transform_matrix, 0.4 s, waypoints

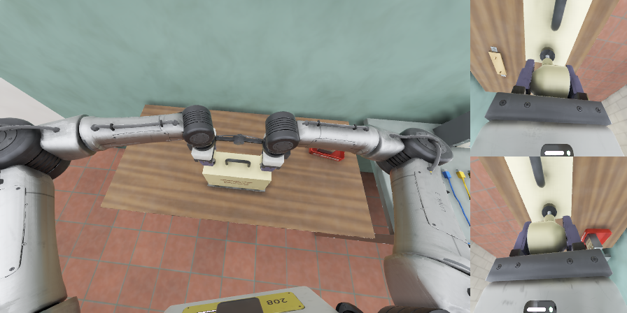R 408 -139 247, 0 0 -100, 98 -22 0, 47. L 451 57 246, 0 0 -100, -97 23 0, 47. Base. Head -7 66. Camera 219 -7 735, 41 -5 -91, -11 -99 0
right matrix: 0.217 0.976 -0.001 0.408 0.976 -0.217 -0.002 -0.139 -0.002 -0.001 -1.000 0.247; gripper: 0.047
left matrix: -0.226 -0.974 0.002 0.451 -0.974 0.226 -0.003 0.057 0.002 -0.002 -1.000 0.246; gripper: 0.047
base: 0.000 0.000 0.000
head: -0.115 1.151

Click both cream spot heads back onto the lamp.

right matrix: 0.217 0.976 -0.001 0.408 0.976 -0.217 -0.002 -0.139 -0.002 -0.001 -1.000 0.238; gripper: 0.037
left matrix: -0.226 -0.974 0.003 0.451 -0.974 0.226 -0.003 0.057 0.003 -0.004 -1.000 0.238; gripper: 0.037
